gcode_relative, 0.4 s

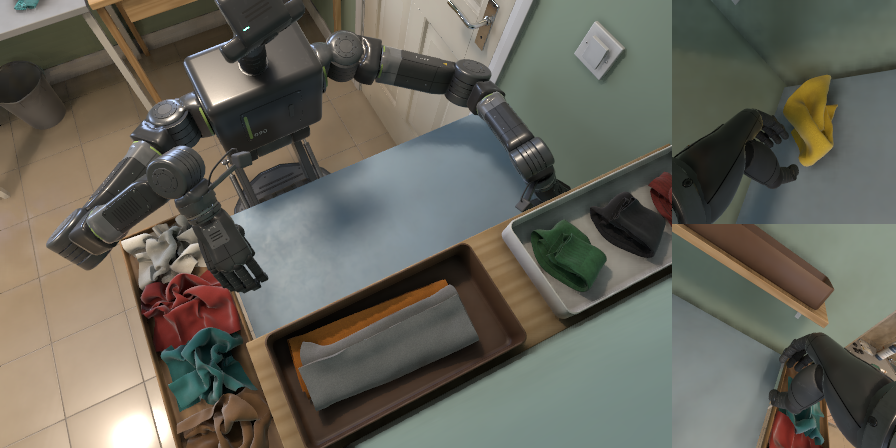R 480 -183 298, 18 15 -97, 98 -3 17, 45, tips 15 17 124, 21 77 125, 4 77 125, -12 77 121, -27 80 110. L 616 487 79, 0 1 -100, -77 -64 -1, 43, tips 15 -18 124, 21 -76 125, 4 -76 125, -13 -77 121, -28 -78 109. Base. Camera 772 -138 1043, -36 16 -92, 46 89 -3

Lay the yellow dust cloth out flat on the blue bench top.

T1 G91 G1 X0.0 Y0.0 Z0.0 A0.0 B0.0 C0.0 S45.8
T2 G91 G1 X10.5 Y10.2 Z-10.3 A-0.6 B0.6 C1.5 S42.8
